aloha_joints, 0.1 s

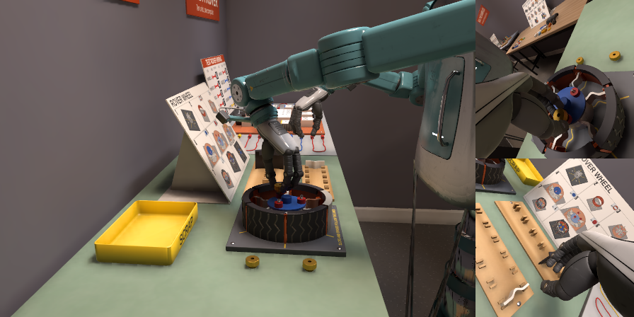R joints -12 47 19 125 57 -72 -5, 381 -374 108, 0 0 -100, 94 34 0, 24, tips 15 27 124, 24 66 125, 6 66 125. L joints 81 -14 -99 35 95 -111 -166, 449 24 82, 1 0 -100, 79 -61 0, 20, tips 15 -29 125, 24 -64 126, 6 -64 126. Torso joints 341. Base. Camera 421 888 387, 13 -95 -27, -99 -13 -2
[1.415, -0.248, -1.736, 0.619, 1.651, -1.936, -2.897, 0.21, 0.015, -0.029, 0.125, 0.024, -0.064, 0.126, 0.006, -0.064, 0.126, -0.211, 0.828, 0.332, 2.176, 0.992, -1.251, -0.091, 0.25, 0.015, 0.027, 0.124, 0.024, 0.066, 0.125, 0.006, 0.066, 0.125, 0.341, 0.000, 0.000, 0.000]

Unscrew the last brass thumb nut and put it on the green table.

[1.397, -0.228, -1.669, 0.564, 1.695, -1.924, -2.738, 0.04, 0.016, -0.041, 0.121, 0.023, -0.058, 0.124, 0.006, -0.058, 0.123, -0.209, 0.828, 0.330, 2.177, 0.991, -1.252, -0.090, 0.25, 0.015, 0.027, 0.124, 0.024, 0.066, 0.125, 0.006, 0.066, 0.125, 0.341, 0.000, 0.000, 0.000]
